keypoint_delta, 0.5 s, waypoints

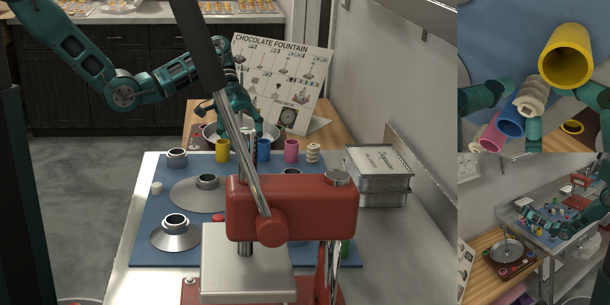R 41 529 1163, 28 95 -15, -1 16 99, 44, tips 0 -31 153, 26 15 153, -26 15 152. Base. Camera 1458, 0 43 90, 100 0 0

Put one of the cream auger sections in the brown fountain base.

R500502500500503511500499490t500506500i495497500m504498500
